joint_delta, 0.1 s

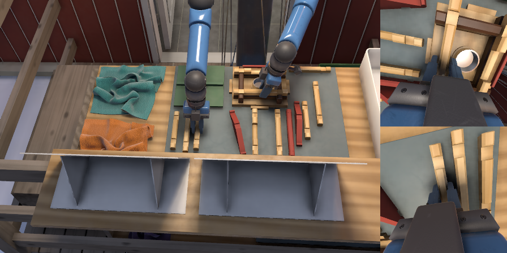R joints 2 22 54 0 -60 -2, 605 -230 35, 26 -1 -96, 0 -100 1, 19. L joints -20 5 84 14 -84 -71, 446 23 77, 1 -27 -96, -100 0 -1, 29. Torso joints 845. Base. Camera 1501 -99 1366, -56 -10 -82, -7 99 -7

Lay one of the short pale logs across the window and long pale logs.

R499495517500488501481 L499499508500494503505 B500500500
